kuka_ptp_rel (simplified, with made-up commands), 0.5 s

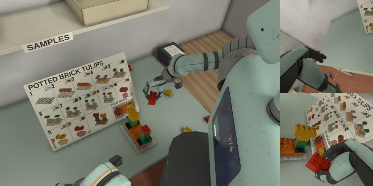R joints -40 50 8 125 63 -48 27, 239 -387 884, 0 20 -98, 100 -2 -1, 26, tips 13 19 104, 21 58 105, 5 58 105. L joints 71 57 -74 136 78 -108 130, 386 122 1053, 0 0 -100, -100 0 0, 81, tips 13 10 103, 18 -89 104, 3 -90 105. Torso joints 349. Base. Camera 226 253 1630, 7 -66 -75, -99 -16 4

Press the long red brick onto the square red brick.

R: PTP_REL {A1 6.32, A2 7.48, A3 -7.08, A4 7.72, A5 6.68, A6 -5.12, A7 -4.75}
R: GRIP(10.9)
L: PTP_REL {A1 -0.06, A2 -0.04, A3 -0.02, A4 -0.06, A5 -0.08, A6 0.04, A7 -0.05}
